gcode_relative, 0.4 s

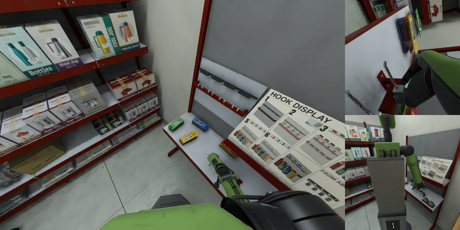R 380 -344 75, 35 -54 -76, 84 54 0, 4, tips 15 33 124, 16 62 125, 6 44 65, -10 42 57. Base. Head -6 50. Camera 126 -8 915, 64 -6 -77, -10 -99 0

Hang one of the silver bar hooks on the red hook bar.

G91 G1 X22.8 Y10.8 Z37.9 A1.1 B-1.2 C-0.3 S0.0
M100 (middle) 0.0 1.0 -1.7
M100 (ring) 0.0 1.2 -1.0
